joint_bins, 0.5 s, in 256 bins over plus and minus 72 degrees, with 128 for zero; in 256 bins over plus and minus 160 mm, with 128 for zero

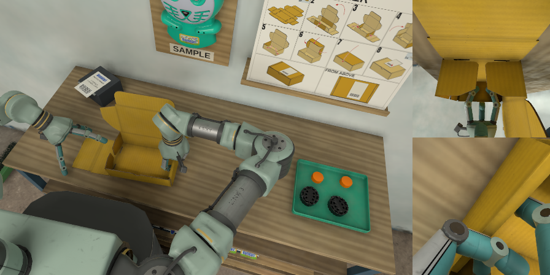R joints 85 32 -97 112 -129 100 137, 439 -123 36, 1 -2 -100, -4 100 -2, 34, tips 0 31 93, 17 13 148, -18 12 146. L joints 62 61 -75 114 -96 66 57, 423 174 51, 2 -64 -76, 84 42 -34, 142, tips 0 96 138, 99 -46 130, -80 -46 141. Torso joints 343. Base. Camera 13 -274 884, 54 7 -84, 19 -98 4

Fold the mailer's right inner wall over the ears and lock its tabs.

128 128 128 128 128 128 128 33 128 128 128 128 128 128 128 128 128 120 129 136 126 146 120 117 255 128 127 129 124 128 130 128 128 128 128 128 128 128
